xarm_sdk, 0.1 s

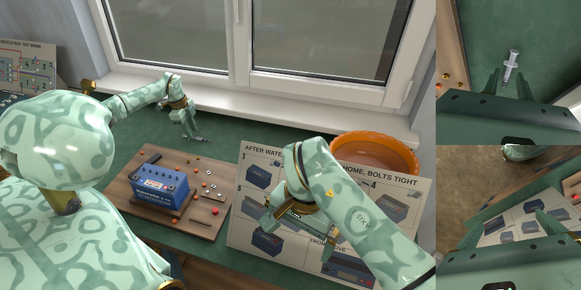R 402 -260 220, 0 0 -100, 0 100 0, 110. L 690 326 37, 8 -24 -97, 96 29 0, 34. Base. Camera 68 -383 772, 55 51 -66, 63 -77 -8
right.set_servo_cartesian([402.4, -260.0, 219.8, 179.9, 0.1, 179.9])
right.set_gripper_position(850)
left.set_servo_cartesian([690.4, 325.9, 37.1, 179.8, 14.4, 106.8])
left.set_gripper_position(265)
base.move(0.0, 0.0, 0.0)

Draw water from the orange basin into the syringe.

right.set_servo_cartesian([402.6, -259.8, 219.6, 179.9, 0.1, 179.9])
left.set_servo_cartesian([692.0, 320.9, 20.4, 179.7, 14.4, 106.8])
